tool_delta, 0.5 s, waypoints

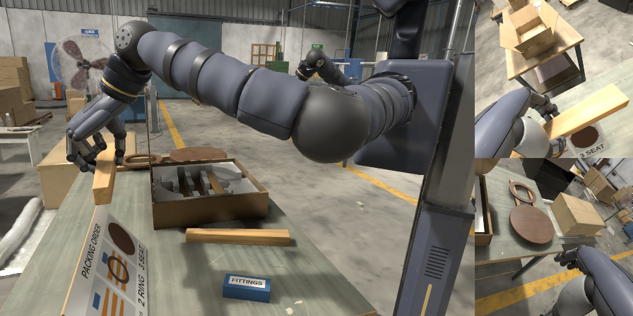R 197 162 1223, 0 100 0, -88 0 47, 96, tips 15 -12 123, 21 106 124, 4 106 125, -13 107 122, -28 104 102. L -238 177 523, 8 97 25, 94 -16 31, 26, tips 15 -27 124, 24 -68 125, 6 -68 125, -10 -43 56, -22 -42 51. Base. Camera 428, 1 30 95, 100 -3 0

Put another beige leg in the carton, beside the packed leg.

R500500500500500500500 L432589518499500503485t502479494i499512497m500510497r500500500l501501501 B500500500
